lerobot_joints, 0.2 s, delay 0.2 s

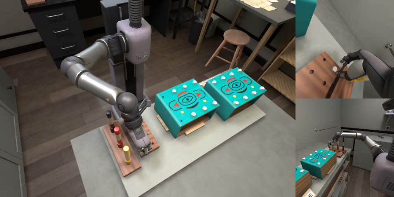R joints 115 56 70 86 -95 -61 33, 602 -252 90, -1 0 -100, 100 0 -1, 24, tips 12 21 105, 20 57 106, 5 58 106, -8 33 55. Torso joints 707. Base. Camera 800 -374 708, -50 33 -80, 49 87 4
{"j1.pos": 115.5, "j2.pos": 56.0, "j3.pos": 70.5, "j4.pos": 86.3, "j5.pos": -95.3, "j6.pos": -61.0, "j7.pos": 32.5, "grip.pos": 30, "thumb_x.pos": 12.4, "thumb_y.pos": 21.0, "thumb_z.pos": 104.8, "index_x.pos": 20.2, "index_y.pos": 57.4, "index_z.pos": 105.7, "middle_x.pos": 5.4, "middle_y.pos": 57.7, "middle_z.pos": 105.6, "ring_x.pos": -8.0, "ring_y.pos": 33.5, "ring_z.pos": 55.5, "t1.pos": 707.3, "forward.pos": 0.0, "left.pos": 0.0, "turn_left.pos": 0.0}

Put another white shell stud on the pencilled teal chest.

{"j1.pos": 113.6, "j2.pos": 56.8, "j3.pos": 68.4, "j4.pos": 88.7, "j5.pos": -97.8, "j6.pos": -57.6, "j7.pos": 35.2, "grip.pos": 27, "thumb_x.pos": 12.5, "thumb_y.pos": 23.5, "thumb_z.pos": 104.8, "index_x.pos": 20.2, "index_y.pos": 54.4, "index_z.pos": 105.7, "middle_x.pos": 5.4, "middle_y.pos": 55.2, "middle_z.pos": 105.6, "ring_x.pos": -8.0, "ring_y.pos": 33.4, "ring_z.pos": 54.9, "t1.pos": 707.3, "forward.pos": -0.1, "left.pos": 0.1, "turn_left.pos": 0.0}
